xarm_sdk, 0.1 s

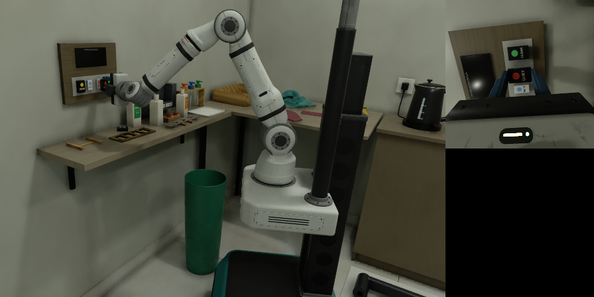R 710 -101 995, 76 -65 -1, 0 2 -100, 43. Base. Camera 179 1183 1231, 6 -94 -33, -100 -8 6
arm.set_servo_cartesian([709.9, -100.8, 995.5, -90.8, 0.6, -130.4])
arm.set_gripper_position(333)
base.move(0.0, 0.0, 0.0)

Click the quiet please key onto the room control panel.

arm.set_servo_cartesian([720.2, -105.7, 996.5, -90.4, 0.0, -130.1])
arm.set_gripper_position(247)
